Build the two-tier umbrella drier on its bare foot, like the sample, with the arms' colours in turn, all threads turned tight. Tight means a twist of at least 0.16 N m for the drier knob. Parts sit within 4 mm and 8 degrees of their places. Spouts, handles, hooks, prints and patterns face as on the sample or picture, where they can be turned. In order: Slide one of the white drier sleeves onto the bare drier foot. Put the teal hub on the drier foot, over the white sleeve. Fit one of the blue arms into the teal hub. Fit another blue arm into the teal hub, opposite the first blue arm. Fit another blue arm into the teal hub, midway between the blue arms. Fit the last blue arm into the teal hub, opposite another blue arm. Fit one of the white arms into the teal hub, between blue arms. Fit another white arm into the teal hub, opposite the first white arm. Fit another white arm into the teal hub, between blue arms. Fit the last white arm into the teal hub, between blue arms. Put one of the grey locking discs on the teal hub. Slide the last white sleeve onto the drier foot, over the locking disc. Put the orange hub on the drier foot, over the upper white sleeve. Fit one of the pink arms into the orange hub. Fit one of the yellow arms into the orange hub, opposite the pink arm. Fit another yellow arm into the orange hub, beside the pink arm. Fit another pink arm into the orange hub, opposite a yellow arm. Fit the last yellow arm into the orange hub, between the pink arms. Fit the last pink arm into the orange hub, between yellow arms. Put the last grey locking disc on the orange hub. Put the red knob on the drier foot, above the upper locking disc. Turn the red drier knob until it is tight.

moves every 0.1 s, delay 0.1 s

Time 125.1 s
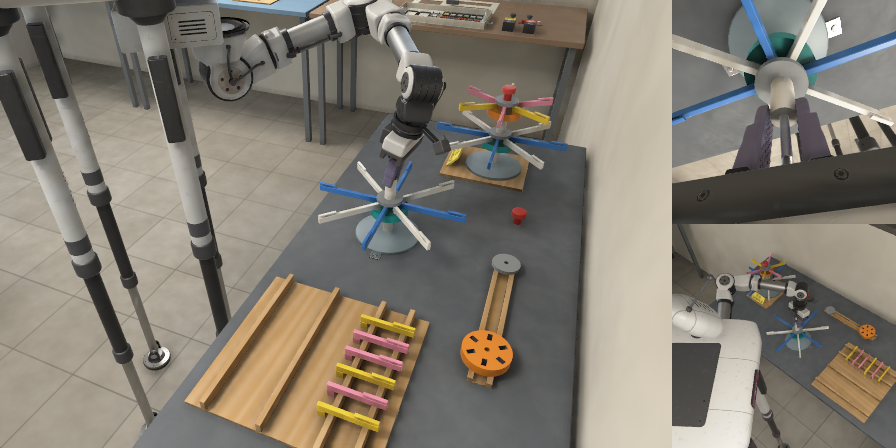C538 R529647475483598510449499414023e518581557

R500500500500500500525
hold
hold
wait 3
R500499500
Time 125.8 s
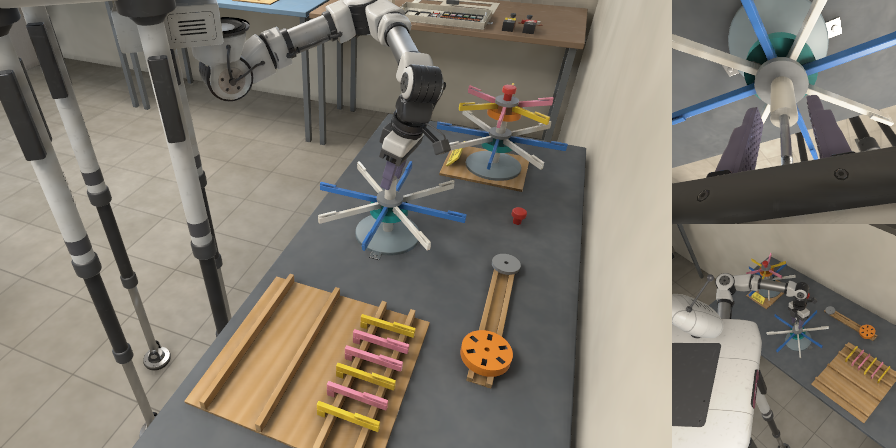C538 R529647475483598510449499414048e518581557

R500493500
R501484500
R501469500
R501456499
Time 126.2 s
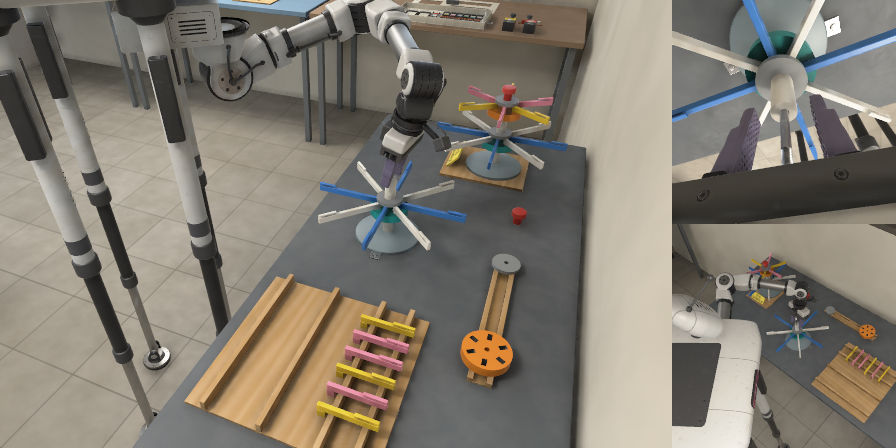C538 R529644475483598510449500414048e518579557

R504447498
R507447496
R512452492
R516460487
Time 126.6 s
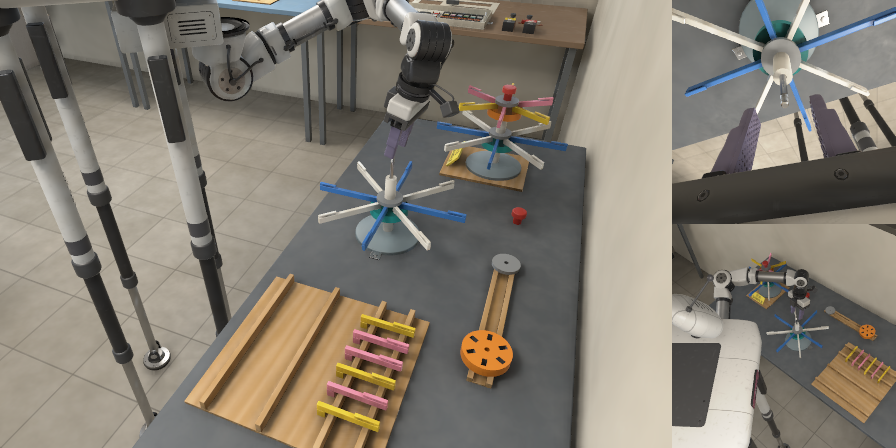C538 R530625474483598509449499414048e515571555

R517477482
R516494478
R510512476
R501523478
